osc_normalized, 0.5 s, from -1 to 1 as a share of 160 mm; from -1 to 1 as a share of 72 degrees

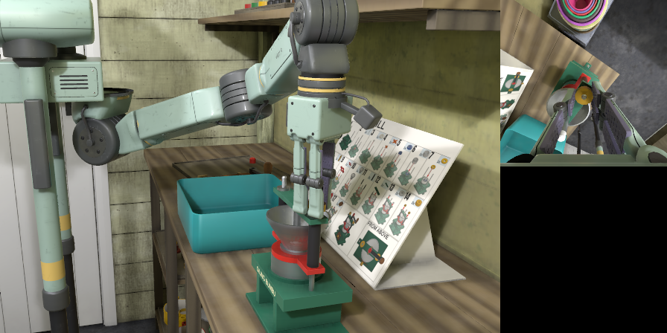R 503 -549 222, 0 0 -100, -84 -54 0, 27. Base. Camera 217 -1175 448, 28 93 -25, 96 -28 1

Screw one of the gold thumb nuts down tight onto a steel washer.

[0.002, -0.003, -0.001, -0.001, 0.000, 0.135, 0.38, 0.000, 0.000, 0.000]
